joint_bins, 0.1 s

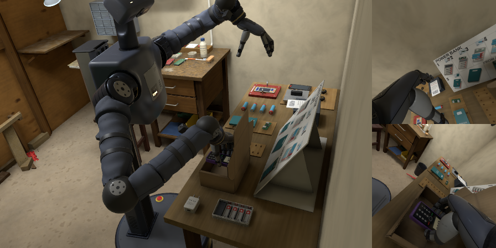R joints 39 60 -47 127 80 -66 -25, 398 -156 99, 7 -1 -100, 20 98 0, 45, tips 15 15 124, 21 75 125, 4 75 126, -13 73 121, -28 71 109. L joints 109 46 -75 116 80 -97 68, 488 153 369, 0 0 -100, -100 0 0, 96, tips 15 12 123, 21 -106 124, 4 -106 125, -13 -107 122, -28 -104 102. Torso joints 691. Base. Camera 556 -974 780, -27 80 -53, 96 25 -12

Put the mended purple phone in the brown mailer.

124 128 126 126 125 131 124 79 128 128 128 128 128 128 128 128 128 128 128 128 128 128 128 128 128 128 128 128 128 128 255 128 128 128 128 128 128 128 128 128 128 128 128 128 128 128 128 128 128 128
